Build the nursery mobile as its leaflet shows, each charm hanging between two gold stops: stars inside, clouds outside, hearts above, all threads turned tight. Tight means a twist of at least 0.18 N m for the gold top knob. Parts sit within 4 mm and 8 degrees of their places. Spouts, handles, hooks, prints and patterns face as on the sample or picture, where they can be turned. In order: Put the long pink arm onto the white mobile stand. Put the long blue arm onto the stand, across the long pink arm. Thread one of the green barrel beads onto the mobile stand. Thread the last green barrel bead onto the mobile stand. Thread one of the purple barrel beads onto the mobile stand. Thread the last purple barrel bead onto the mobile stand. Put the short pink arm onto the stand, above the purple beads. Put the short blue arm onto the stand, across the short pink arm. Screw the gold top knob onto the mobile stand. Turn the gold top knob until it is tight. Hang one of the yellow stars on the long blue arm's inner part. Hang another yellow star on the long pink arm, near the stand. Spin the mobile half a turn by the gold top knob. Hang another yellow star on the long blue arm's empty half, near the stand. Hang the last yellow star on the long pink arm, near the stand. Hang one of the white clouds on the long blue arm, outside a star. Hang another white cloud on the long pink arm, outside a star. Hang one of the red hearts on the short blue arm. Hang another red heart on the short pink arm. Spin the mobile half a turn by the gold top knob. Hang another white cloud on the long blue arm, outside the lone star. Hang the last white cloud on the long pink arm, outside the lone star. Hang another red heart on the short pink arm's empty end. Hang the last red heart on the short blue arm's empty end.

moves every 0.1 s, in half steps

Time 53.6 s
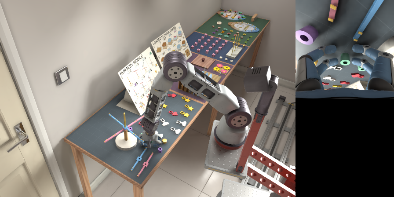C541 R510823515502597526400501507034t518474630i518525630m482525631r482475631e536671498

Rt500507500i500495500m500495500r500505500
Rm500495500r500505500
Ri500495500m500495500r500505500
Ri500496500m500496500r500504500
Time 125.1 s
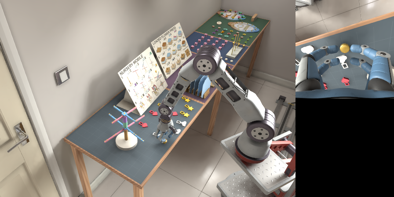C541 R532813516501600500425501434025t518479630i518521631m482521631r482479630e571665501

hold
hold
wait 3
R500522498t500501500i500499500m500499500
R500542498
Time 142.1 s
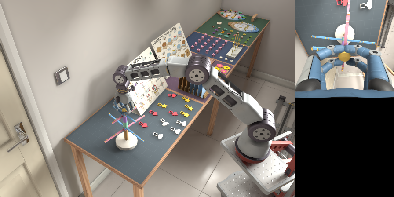C541 R473761518501600500576499434000t519493629i518506629m482509629r482490629e561673494

R498514498500604500500
R498514498500616500500t500504498i500493497m500493497r500506497
R498512500500618500500i500493496m500492496r500507497
R500512500500620500500t500505498i500492496
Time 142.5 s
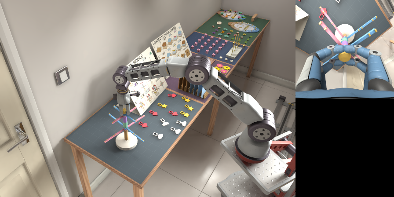C541 R473762518501600500506500400000t519494628i518506628m482508628r482491628e561673494

R500512500500620500500
R500512500498620500500
R500512500498620500500
R500512500500620500500
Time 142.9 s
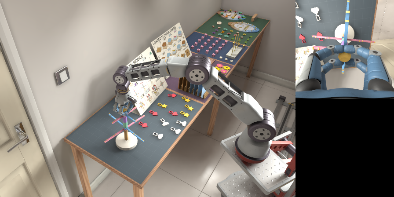C541 R473762517500600500430500428000t519494628i518506628m482508628r482491628e561673494

R500512500500620498500
R500512500500620500500
R500512500498620500500
R500510500498620500500
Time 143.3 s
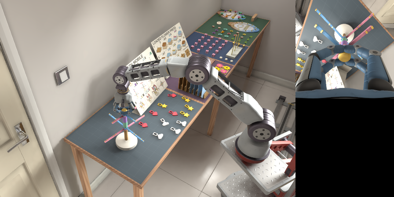C541 R473762517500600500400500493000t519494628i518505628m482508628r482491628e561673494

R500512500498620498500
R500512500500620498500
R502512500500620500500
R502512500500620500500
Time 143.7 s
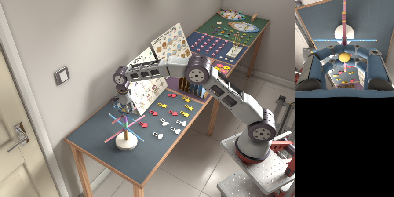C541 R473762518500600500435500576000t519494629i518505628m482508628r482491628e561673494

R502510500500620500500
R502512500500620498500
R502512498500620500500
R500512498498620500500
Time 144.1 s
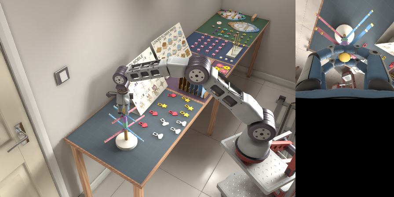C541 R473762518500600501512499599000t519494629i518506628m482508628r482491628e561673494

R500510498498620500500
R500512498498620498500
R500512498500620498500
R500512498500620498500
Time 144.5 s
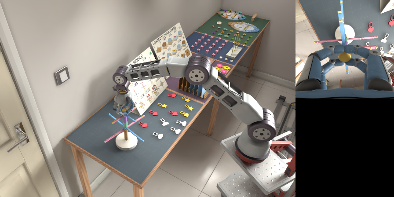C541 R473762518500600500582500558000t519494629i518506628m482508628r482491628e561673495

R500512498500616500500
R500512498500596500500
R500510498500572500500
R500512498500540498500
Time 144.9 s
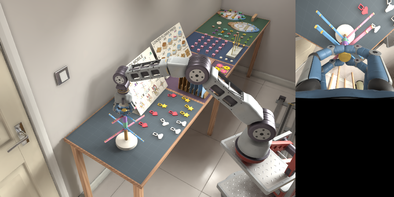C541 R473762518500600500600500500000t519494629i518506628m482508628r482491628e561673494

hold
hold
hold
R500500500500500500500
hold
